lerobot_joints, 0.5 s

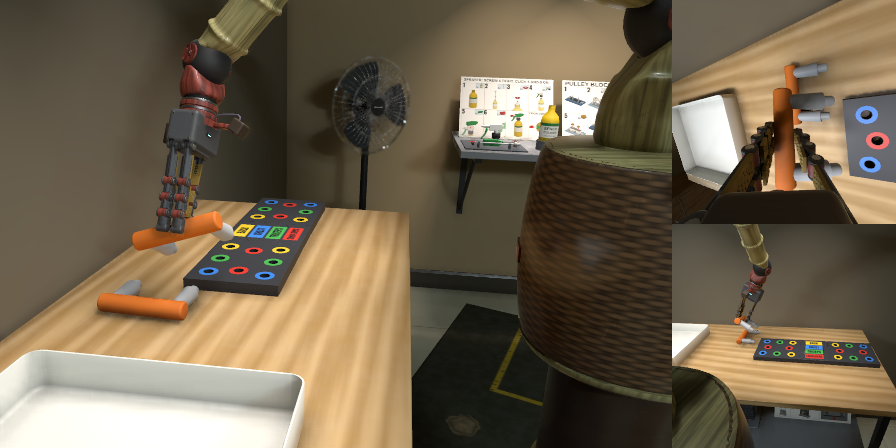R joints -4 56 8 74 37 47 -23, 750 177 158, -1 44 -90, 0 -90 -44, 31. Torso joints 364. Base. Camera 278 953 444, 24 -92 -31, -96 -26 3
{"j1.pos": -4.2, "j2.pos": 55.6, "j3.pos": 7.5, "j4.pos": 73.8, "j5.pos": 37.1, "j6.pos": 47.4, "j7.pos": -22.7, "grip.pos": 23, "t1.pos": 363.9, "forward.pos": 0.0, "left.pos": 0.0, "turn_left.pos": 0.0}

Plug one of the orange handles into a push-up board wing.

{"j1.pos": 10.7, "j2.pos": 61.6, "j3.pos": 11.1, "j4.pos": 70.9, "j5.pos": 60.4, "j6.pos": 68.9, "j7.pos": -46.7, "grip.pos": 0, "t1.pos": 363.9, "forward.pos": 0.0, "left.pos": 0.0, "turn_left.pos": 0.0}
